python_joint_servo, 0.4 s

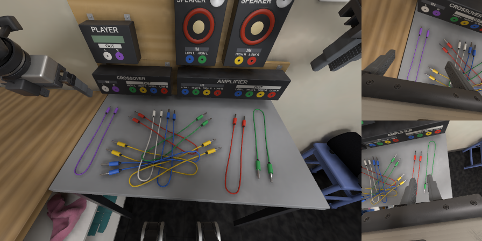R joints 146 70 -110 127 105 -92 55, 365 -272 1120, 41 0 -91, 0 -100 0, 23. L joints 76 77 -60 127 76 -86 47, 424 309 1009, 47 0 -88, 0 -100 0, 110. Torso joints 373. Base. Head 0 49. Camera 117 -1 1243, 66 0 -75, 0 -100 0
right.servo_j([2.555, 1.226, -1.923, 2.212, 1.829, -1.604, 0.955])
right.gripper.move(0.023)
left.servo_j([1.324, 1.349, -1.046, 2.214, 1.335, -1.506, 0.828])
left.gripper.move(0.110)
torso.move(0.373)
base.move(0.000, 0.000, 0.000)
head.move(-0.001, 0.855)

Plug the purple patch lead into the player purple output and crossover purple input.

right.servo_j([2.554, 1.223, -1.922, 2.211, 1.829, -1.603, 0.956])
left.servo_j([1.323, 1.355, -1.045, 2.215, 1.337, -1.503, 0.824])
base.move(0.019, 0.002, 0.169)
